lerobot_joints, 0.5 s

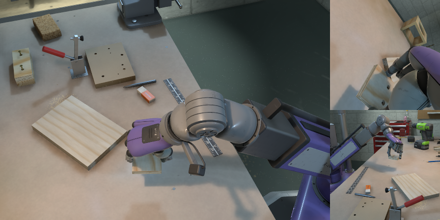R joints -44 127 92 -23 -93 2, 500 328 86, 13 -27 -95, 88 47 -1, 33, tips 15 10 122, 14 83 123, 7 32 69, -8 29 64, -17 31 57. Torso joints 301. Camera 248 736 761, 30 -61 -74, -89 -45 0
{"j1.pos": -43.7, "j2.pos": 126.8, "j3.pos": 91.7, "j4.pos": -23.2, "j5.pos": -93.0, "j6.pos": 1.6, "grip.pos": 35, "thumb_x.pos": 14.6, "thumb_y.pos": 10.1, "thumb_z.pos": 122.1, "index_x.pos": 14.5, "index_y.pos": 82.9, "index_z.pos": 122.8, "middle_x.pos": 6.7, "middle_y.pos": 32.3, "middle_z.pos": 69.5, "ring_x.pos": -7.7, "ring_y.pos": 28.9, "ring_z.pos": 64.2, "little_x.pos": -17.0, "little_y.pos": 31.2, "little_z.pos": 56.8, "t1.pos": 300.8}

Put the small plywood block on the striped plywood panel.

{"j1.pos": -30.5, "j2.pos": 122.4, "j3.pos": 152.1, "j4.pos": -5.1, "j5.pos": -82.3, "j6.pos": -20.9, "grip.pos": 19, "thumb_x.pos": 14.6, "thumb_y.pos": 30.1, "thumb_z.pos": 119.1, "index_x.pos": 16.3, "index_y.pos": 62.2, "index_z.pos": 121.6, "middle_x.pos": 6.7, "middle_y.pos": 32.4, "middle_z.pos": 69.5, "ring_x.pos": -7.9, "ring_y.pos": 29.1, "ring_z.pos": 62.7, "little_x.pos": -16.4, "little_y.pos": 31.3, "little_z.pos": 57.6, "t1.pos": 300.8}
